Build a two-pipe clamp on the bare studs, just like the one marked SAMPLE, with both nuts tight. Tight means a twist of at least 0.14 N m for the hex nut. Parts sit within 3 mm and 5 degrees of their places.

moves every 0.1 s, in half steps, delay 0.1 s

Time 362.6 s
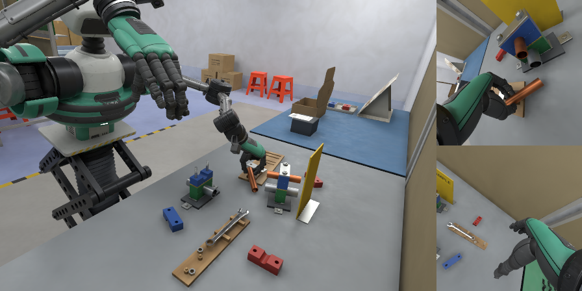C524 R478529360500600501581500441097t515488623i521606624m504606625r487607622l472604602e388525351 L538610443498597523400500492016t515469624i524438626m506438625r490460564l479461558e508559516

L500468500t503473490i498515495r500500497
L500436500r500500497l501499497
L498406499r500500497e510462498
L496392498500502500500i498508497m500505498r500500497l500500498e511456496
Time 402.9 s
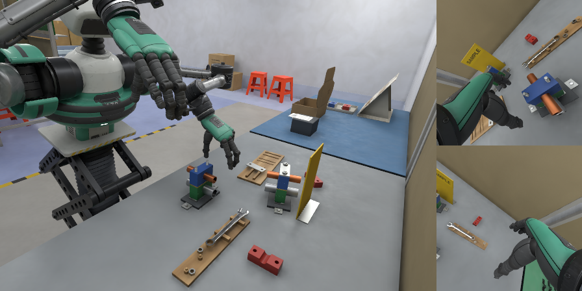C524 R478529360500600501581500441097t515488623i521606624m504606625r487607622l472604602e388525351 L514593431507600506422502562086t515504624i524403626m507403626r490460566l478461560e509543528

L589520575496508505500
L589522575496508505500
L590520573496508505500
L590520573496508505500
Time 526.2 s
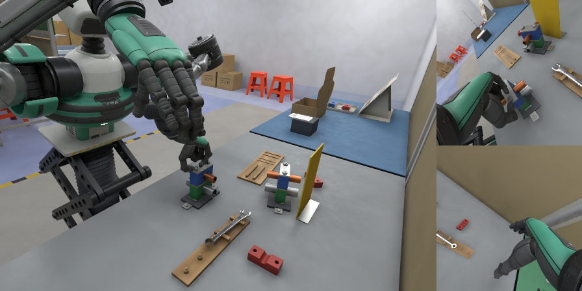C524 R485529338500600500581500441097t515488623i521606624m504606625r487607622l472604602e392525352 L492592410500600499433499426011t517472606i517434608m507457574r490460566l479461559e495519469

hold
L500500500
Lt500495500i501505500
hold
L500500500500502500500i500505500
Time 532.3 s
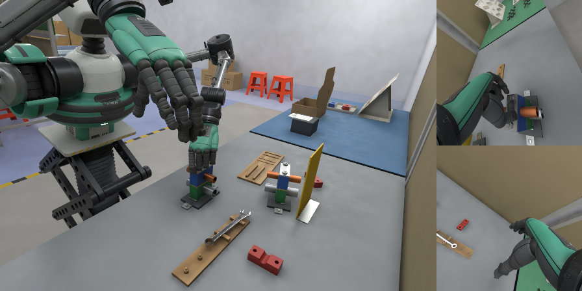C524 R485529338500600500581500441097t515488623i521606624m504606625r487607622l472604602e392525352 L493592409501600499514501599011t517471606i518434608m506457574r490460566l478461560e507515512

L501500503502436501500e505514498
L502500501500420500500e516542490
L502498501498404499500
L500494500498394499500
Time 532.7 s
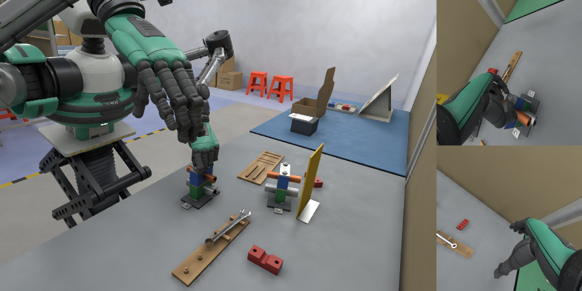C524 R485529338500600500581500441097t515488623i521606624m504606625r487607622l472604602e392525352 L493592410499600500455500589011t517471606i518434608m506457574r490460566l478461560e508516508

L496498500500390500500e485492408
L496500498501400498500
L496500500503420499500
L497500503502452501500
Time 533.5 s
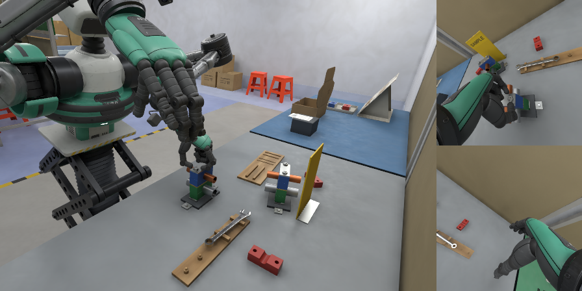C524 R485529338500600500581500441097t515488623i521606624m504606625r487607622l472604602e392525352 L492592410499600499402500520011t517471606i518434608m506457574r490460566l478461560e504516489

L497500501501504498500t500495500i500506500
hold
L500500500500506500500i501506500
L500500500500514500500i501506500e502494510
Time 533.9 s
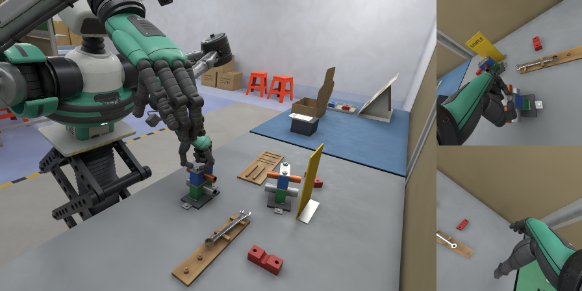C524 R485529338500600500581500441097t515488623i521606624m504606625r487607622l472604602e392525352 L492592410500600499402500522004t517467607i518440608m506457574r490460566l478461560e504516489

L500500500500522500500t500499500i500501499
L499500502500540500500t500501499i500503498
L499500502500558500500t501497497i501506496m500500498r500500497l501499498e515502555
L502500501500578500500i501506497m500500497
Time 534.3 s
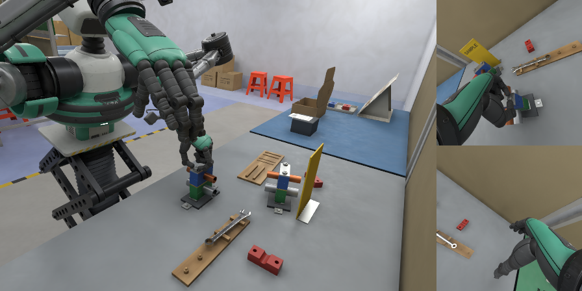C524 R485529338500600500581500441097t515488623i521606624m504606625r487607622l472604602e392525352 L492592410500600500408501540003t517467606i518441608m506457574r490460566l478461560e505516493

L500500500500594500500t500496499i501507497m500500497r500500497l501500497e514508581
L498500499499598502500t500495499i501508497m500500497r500500497l500500498
Re500498500 L498500499499598502500t500495498i502509496m500500497r500500497l500500498e503502556
L498500499500588500500t500494497m500500497r500500497l500500498
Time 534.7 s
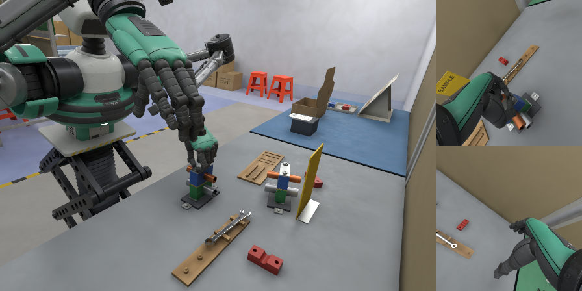C524 R485529338500600500581500441097t515488623i521606624m504606625r487607622l472604602e392525352 L493592410500600500459500591001t518466606i518442608m507457570r490460562l479460556e508517511

L498500499498576499500t500493497i502510495m500500497r500500497l500499498e500504520
L498500499497570501500i501510494m500500497l500499498
L498500499499570502500t501492496i502511494m500500497r500499498l500499498e516568507
L498500499500574500500r500499498l500499498e519596502
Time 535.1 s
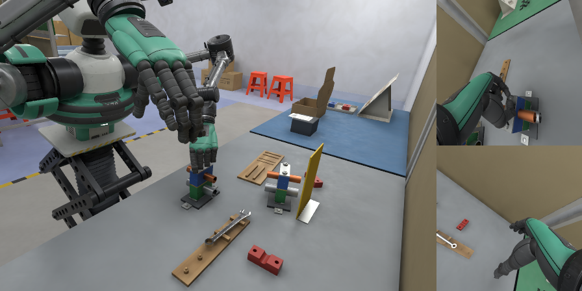C524 R485529338500600500581500441097t515488623i521606624m504606625r487607622l472604602e392525352 L493592409501600499515501599001t517466606i518442609m507457566r490460559l478459553e509524514

L499500502500578500500m500499498l500499498e512596483
L497502501500576500500
L497502501500568500500r500499499
L497500501500542500500
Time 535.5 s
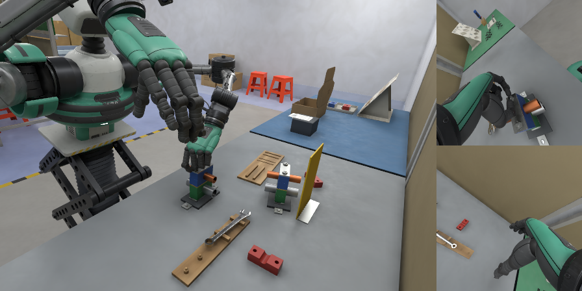C524 R485529338500600500581500441097t515488623i521606624m504606625r487607622l472604602e392525352 L493592409500600499565500576001t518466606i521443609m507456564r490459557l478458551e511538508

hold
Lm500499499r499499499
hold
L501500503498502499500
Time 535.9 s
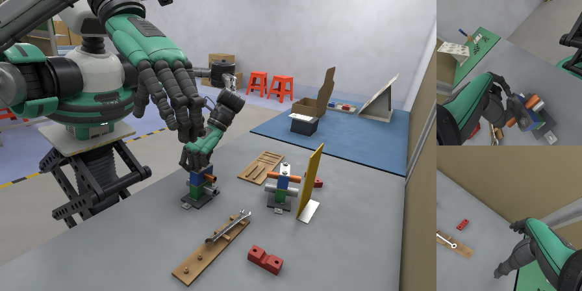C524 R485529338500600500581500441097t515488623i521606624m504606625r487607622l472604602e392525352 L492592409500600499574501567002t517466606i521443609m507455563r490458556l478458551e511539506

L499500502498516499500
L499500502501532498500
L499502502501552498500
L499502502501572498500e489506436
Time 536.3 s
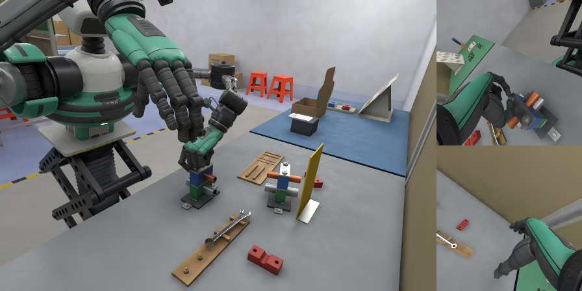C524 R485529338500600500581500441097t515488623i521606624m504606625r487607622l472604602e392525352 L492592409500600499584500554002t517466606i521443609m507455563r490457556l478458551e511540504

L499502502501592498500
L499502502501608498500t502492495r500499500e471500399
L499502502500614500500
L498502504500614500500e459490407
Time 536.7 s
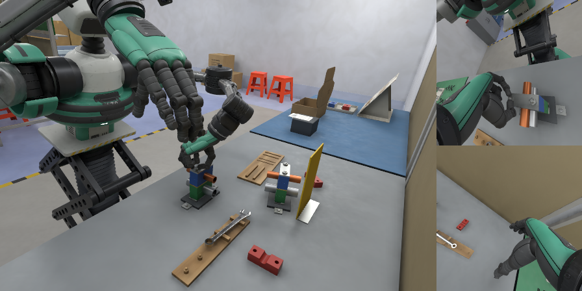C524 R485529338500600500581500441097t515488623i521606624m504606625r487607622l472604602e392525352 L492592409500600498597500474002t518466606i521443609m507455563r490457556l478458551e505542481

L498502504501598498500
L499502502502574496500e470476449
L501502503501542498500
hold
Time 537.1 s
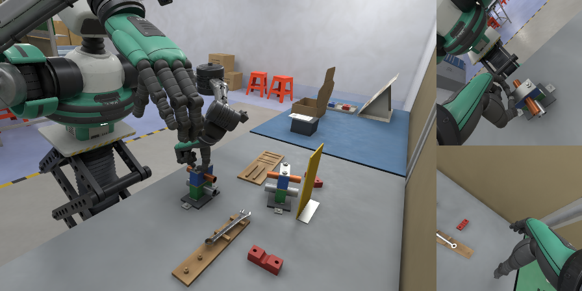C524 R485529338500600500581500441097t515488623i521606624m504606625r487607622l472604602e392525352 L491592409499600499569500427003t521467607i521442609m507455563r490457556l478458551e499538470

hold
L502502501501500498500
Rr500499500
Ri501500500m501500500r500480501l501492504
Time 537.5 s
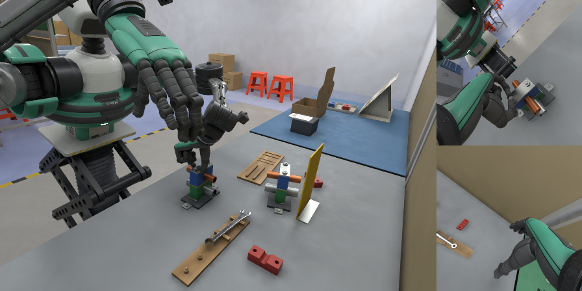C524 R485529338500600500581500441097t515488623i521606624m504606625r487606622l472604602e392525352 L491592409499600499568500426004t521467607i521442609m507455563r490457556l478458551e499538470

Ri502500500m502500500r501448487l503463506
Ri502500500r502438457l507439486
Rr502460448l506448460
Rr502488463l504475456
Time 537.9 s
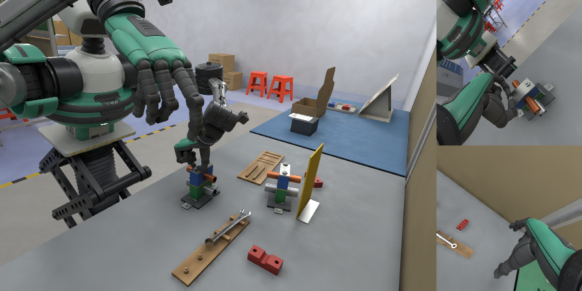C524 R485529338500600500581500441097t515488623i523605624m506606625r489540582l478542588e392525352 L491592409499600499568500426004t521467607i521442609m507455563r490457556l478458551e499538470

Rr501499488l500497472
Rr500500498l500500492
Rr500500498l501500498 Lt499493496i500508495
Rr500500498l501500498 Lt500497499i500503499
Rr500500498l500501498 Lt500501500i500499500
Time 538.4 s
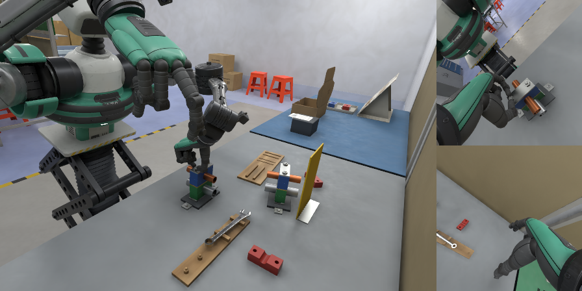C524 R485529338500600500581500441097t515488623i523606624m506606625r490540568l479538562e392525352 L491592409499600499568500426004t521467607i520442609m507455563r490457556l478458551e499538470

Rr500500498 Lt500502500
Lt500502500i500497500
Lt500503500i500497500
Lt500505500i500493500m500501502r500501501l500501501
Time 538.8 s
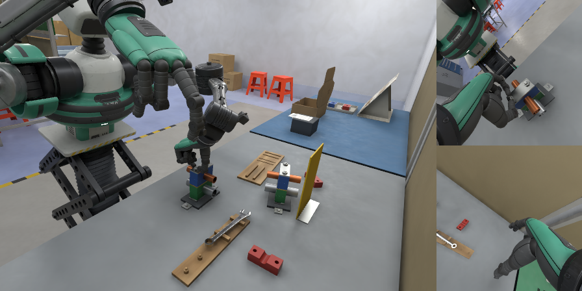C524 R485529338500600500581500441097t515488623i523606624m506606625r490540566l479539560e392525352 L491592409499600499568500426007t521469607i521440609m507455563r490457556l478458551e499538470

Lt498504500i498493499m500501505r500500503l500500503
Lm500500506r500501504l501502505
Lt498500500i498498500m500500506r500501503l501501503
Li498500500m500500506r500503504l501502504
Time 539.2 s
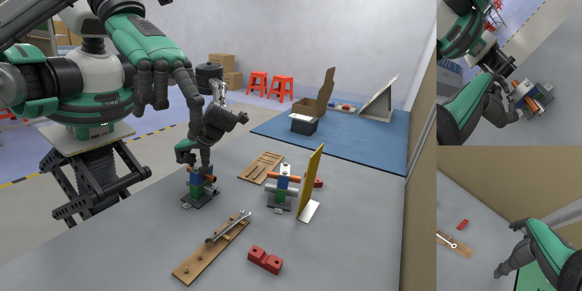C524 R485529338500600500581500441097t515488623i523606624m506606625r490540566l479539560e392525352 L491592409500600499568500426014t519473607i519433608m507456567r490457559l478459554e499538470

Lt499499500m500501505r500502504l501501504
L499494502r500502503l501501503
L505476509500498500500t499500500r500500502l500500502
L512460523500494500500r500500502e514472526
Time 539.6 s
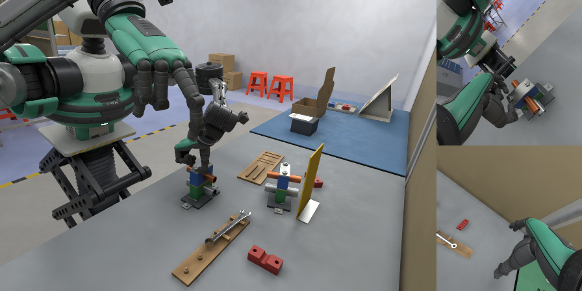C524 R485529338500600500581500441097t515488623i523606624m506606625r490540566l479539560e392525352 L491592409500600499568500426013t518473607i517433608m507456574r490460564l479461559e499538470

L528464554500484500500e532460561
L543476585500474500500e545468595
L551484602500468500500e545482615
L555484606500468500500e535490621
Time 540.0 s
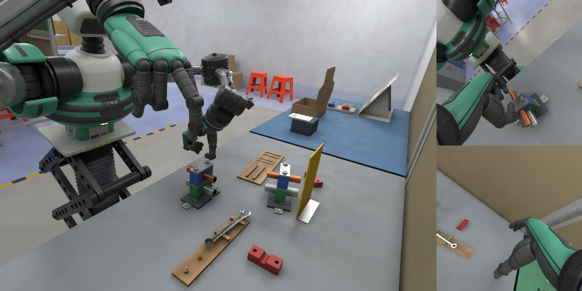C524 R485529338500600500581500441097t515488623i523606624m506606625r490540566l479539560e392525352 L498585423500600499578499437013t517473607i517433608m507456574r490460566l478461560e507530489

L555484606502468501500e523496618
L553484605502466501500e513500618
L553484607502466501500e503496611
L554486608502468501500
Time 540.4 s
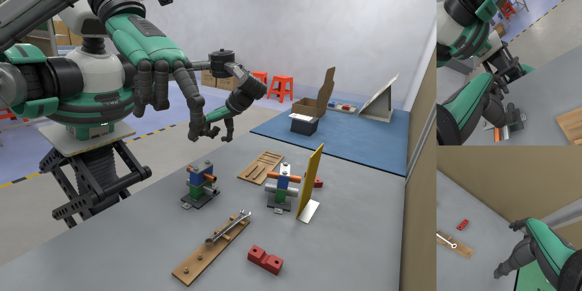C524 R485529338500600500581500441097t515488623i523606624m506606625r490540566l479539560e392525352 L510581446501600499591499458013t517473607i517433608m507456574r490460566l478461560e510529515

L555484606500468500500
L553484605500468500500
L551484600502468501500e477504580
L545486590502472501500e477502564
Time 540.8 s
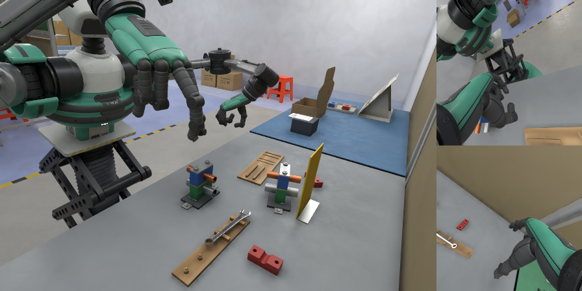C524 R485529338500600500581500441097t515488623i523606624m506606625r490540566l479539560e392525352 L522578469501600498598499482013t517473607i517433608m507456574r490460566l478461560e506531536

L535490568502480501500e482504545
L523494546502486501500e488502527
L511496520
L502498505501498498500
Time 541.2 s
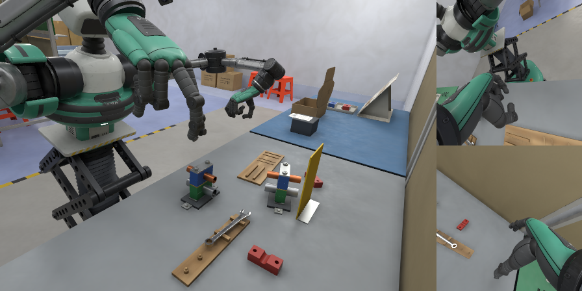C524 R485529338500600500581500441097t515488623i523606624m506606625r490540566l479539560e392525352 L529576483500600499600500496013t517473607i517433608m507456574r490460566l478461560e503531543

hold
hold
hold
R503500503501500498500
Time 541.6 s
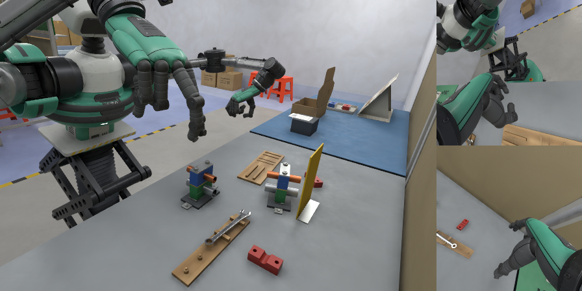C524 R485529338500600500581500441097t515488623i523606624m506606625r490540566l479539560e392525352 L529576483501600499600499496013t517473607i517433608m507456574r490460566l478461560e503531543

R510502511506500496500
R520508524512500492500
R531512538519500487500e504502500
R542512552528500482500e506500501
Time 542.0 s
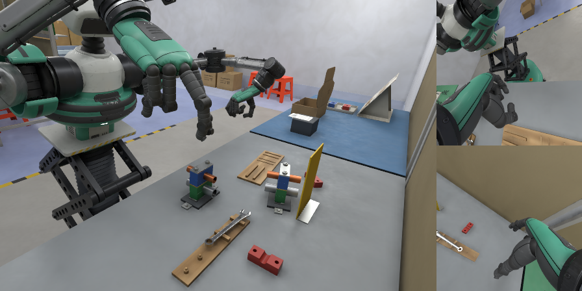C524 R490531343506599509581500441097t515488623i523606624m506606625r490540566l479539560e393526352 L529576483501600499600499496013t517473607i517433608m507456574r490460566l478461560e503531543

R550512564538502480500e508504501
R555512578547504479500e510508502
R558510590556506479500e510512502
R559504602567508478500e513514501
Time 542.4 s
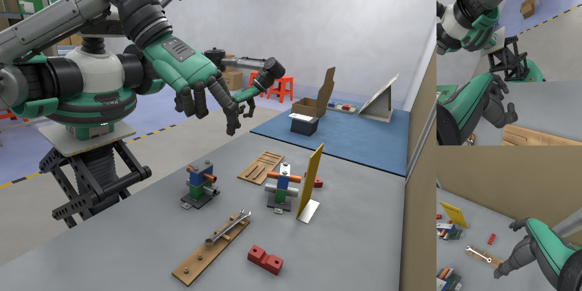C524 R502533361521589541580508440097t515488623i523606624m506606625r490540566l479539560e396527352 L529576483501600499600499496013t517473607i517433608m507456574r490460566l478461560e503531543

R559496608579512481500e514516502
R556486609590514486500e516516503
R553476607601518491500e518514504
R550470597612522500500e515518505
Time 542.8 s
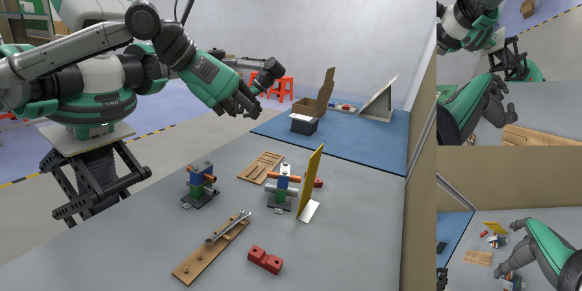C524 R515528386536544583576539447097t515488623i523606624m506606625r490540566l479539560e399530353 L529576483501600499600499496013t517473607i517433608m507456574r490460566l478461560e503532543

R549462581621526509500e517520506
R550464560629528516500e515522505
R550470536635530526500e515524505
R552484510640530535500e519524506
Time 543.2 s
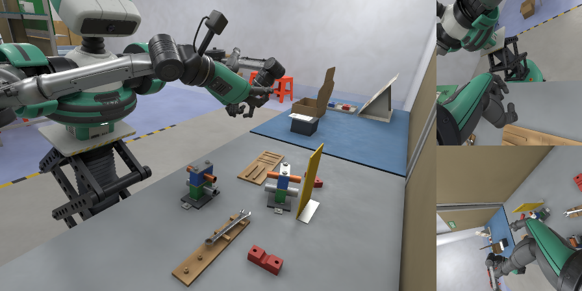C524 R527518400554467578560580492097t515488623i523606624m506606625r490540566l479539560e403534355 L529576483501600499600499496013t517473607i517433608m507456574r490460566l478461560e503531543

R556504488643532543500e518524508
R555532470647534549500e520524509
R548556456647536549500e518522508
R542580446646540551500e516520509
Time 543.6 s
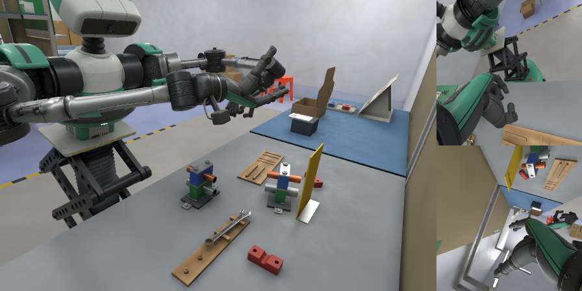C524 R538520393580442514541570559097t515488623i523606624m506606625r490540566l479539560e407538356 L529576483501600499600499496013t517473607i517433608m507456574r490460566l478461560e503531543

R533594442642544551500e517516510
R518596447637548547500e517508510
R503594451631552541500e516500509
R492576455623558534500e516488509
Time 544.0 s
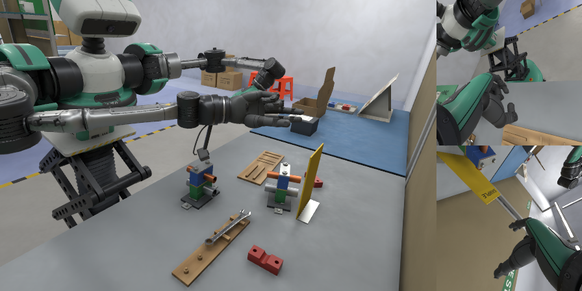C524 R545546377582509443557496582097t515488623i523606624m506606625r490540566l479539560e411541359 L529576483501600499600499496013t517473607i517433608m507456574r490460566l478461560e503531543

R480558462614564530500e517480510
R471542472603566525500e517474510
R464526482594566521500e515470511
R461514489584566518500e514468513
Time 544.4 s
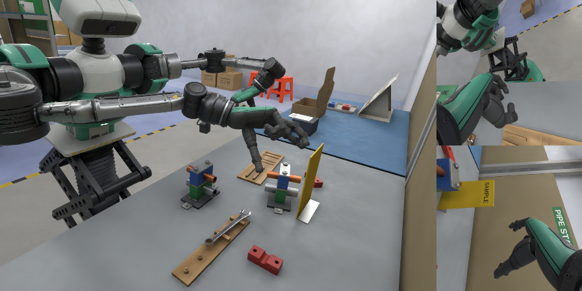C524 R538559371545571445590464526097t515488623i523606624m506606625r490540566l479539560e414537361 L529576483501600499600499496013t517473607i517433608m507456574r490460566l478461560e503531543

R457502498572564515500e514464513
R455498506561560515500e510466511
R457494511553554513500e510468511
R460490515547550512500e510474511
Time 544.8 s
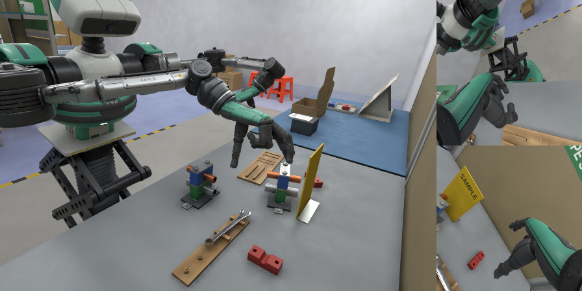C524 R528561372519593470593473474097t515488623i523606624m506606625r490540566l479539560e416531363 L529576483501600499600499496013t517473607i517433608m507456574r490460566l478461560e503531543

R462490516538544513500e508476510
R467490516530538511500e508478510
R472488514522530510500e507480510
R476490513516522507500
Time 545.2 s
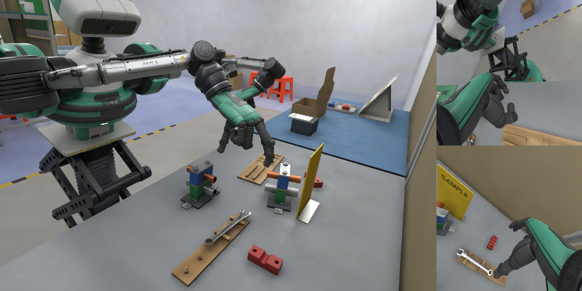C524 R519559377503600495579494439097t515488623i523606624m506606625r490540566l479539560e418525365 L529576483501600499600499496013t517473607i517433608m507456574r490460566l478461560e503531543

R482492510511516505500
R491498505506510505500
hold
hold
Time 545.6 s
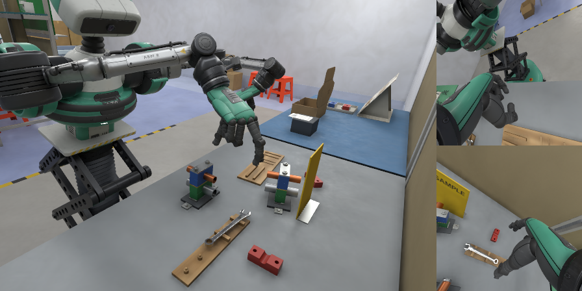C524 R517559378500600500574500432097t515488623i523606624m506606625r490540566l479539560e419525366 L529576483501600499600499496013t517473607i517433608m507456574r490460566l478461560e503531543

R500498500
hold
R500500500t500503501i500494501m500497500
R500512500t500508501i500489501m500492500
R499524502t500512501i500486501m500488500
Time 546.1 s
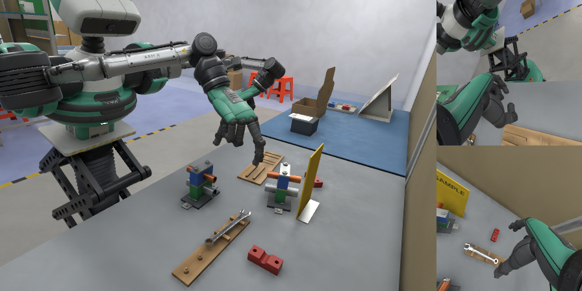C524 R517560378500600500574500433095t515491624i523599625m506603625r490540566l479539560e419525366 L529576483501600499600499496013t517473607i517433608m507456574r490460566l478461560e503531543

R498528499t500512500i501488500m500488500
R498528499t500511500i501489500m500488500
R500534500t500512500i500489500m500488500
R500540500t500514500i500489500m500488500e496514494
